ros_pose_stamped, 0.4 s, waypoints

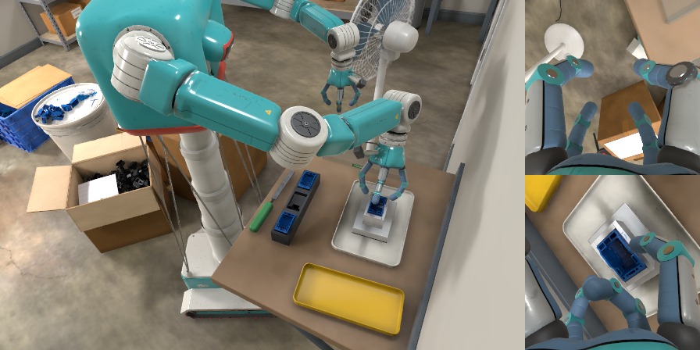R 514 -283 114, -18 -43 -89, 35 82 -46, 71, tips 0 -102 103, 31 0 124, 0 -17 79, -31 0 123. L 464 96 118, 1 -2 -100, -21 -98 2, 57, tips 0 36 123, 34 0 123, 0 -34 123, -34 0 122. Base. Camera 310 -867 813, -9 69 -72, 99 3 -10
right_pose: {position: {x: 0.5145, y: -0.2834, z: 0.1139}, orientation: {x: -0.194, y: -0.952, z: 0.234, w: 0.047}}
right_gripper: {position: 0.0713}
right_thumb: {thumb_x: 0.0000, thumb_y: -0.1020, thumb_z: 0.1025}
right_index: {index_x: 0.0314, index_y: 0.0000, index_z: 0.1237}
right_middle: {middle_x: 0.0000, middle_y: -0.0172, middle_z: 0.0790}
right_ring: {ring_x: -0.0314, ring_y: 0.0000, ring_z: 0.1234}
left_pose: {position: {x: 0.4637, y: 0.0963, z: 0.1183}, orientation: {x: 0.995, y: -0.103, z: 0.008, w: 0.011}}
left_gripper: {position: 0.0570}
left_thumb: {thumb_x: 0.0000, thumb_y: 0.0361, thumb_z: 0.1227}
left_index: {index_x: 0.0338, index_y: 0.0000, index_z: 0.1227}
left_middle: {middle_x: 0.0000, middle_y: -0.0343, middle_z: 0.1225}
left_ring: {ring_x: -0.0343, ring_y: 0.0000, ring_z: 0.1225}
base: {forward: 0.0000, left: 0.0000, turn_left: 0.000}

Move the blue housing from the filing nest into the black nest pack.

right_pose: {position: {x: 0.5149, y: -0.2826, z: 0.1179}, orientation: {x: -0.194, y: -0.952, z: 0.234, w: 0.048}}
right_gripper: {position: 0.0716}
right_thumb: {thumb_x: 0.0000, thumb_y: -0.1025, thumb_z: 0.1020}
right_index: {index_x: 0.0322, index_y: 0.0000, index_z: 0.1237}
right_middle: {middle_x: 0.0000, middle_y: -0.0173, middle_z: 0.0796}
right_ring: {ring_x: -0.0322, ring_y: 0.0000, ring_z: 0.1239}
left_pose: {position: {x: 0.3889, y: 0.0394, z: 0.1009}, orientation: {x: 0.992, y: -0.124, z: 0.004, w: 0.007}}
left_gripper: {position: 0.0619}
left_thumb: {thumb_x: 0.0000, thumb_y: 0.0378, thumb_z: 0.1236}
left_index: {index_x: 0.0382, index_y: 0.0000, index_z: 0.1236}
left_middle: {middle_x: 0.0000, middle_y: -0.0375, middle_z: 0.1234}
left_ring: {ring_x: -0.0377, ring_y: 0.0000, ring_z: 0.1234}
base: {forward: -0.0001, left: 0.0000, turn_left: 0.000}
